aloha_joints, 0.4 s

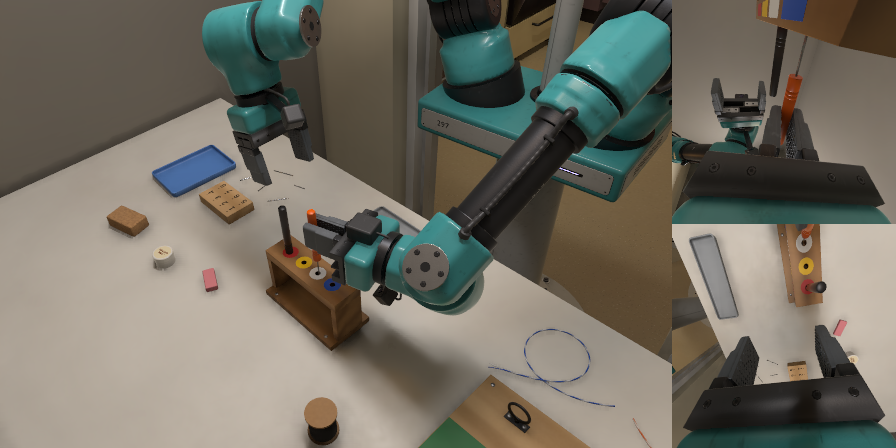R joints -16 41 85 -6 54 -66, 683 -107 204, 2 26 -96, 100 -9 0, 70. L joints -1 57 72 81 68 51, 740 17 175, 19 -98 0, 98 19 -1, 11. Camera 1120 442 690, -52 -54 -66, -67 74 -7
[-0.010, 0.994, 1.255, 1.422, 1.195, 0.893, 0.12, -0.272, 0.713, 1.489, -0.109, 0.943, -1.146, 0.75]

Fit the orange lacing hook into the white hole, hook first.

[-0.006, 1.011, 1.251, 1.425, 1.196, 0.880, 0.08, -0.272, 0.713, 1.489, -0.109, 0.943, -1.146, 0.75]
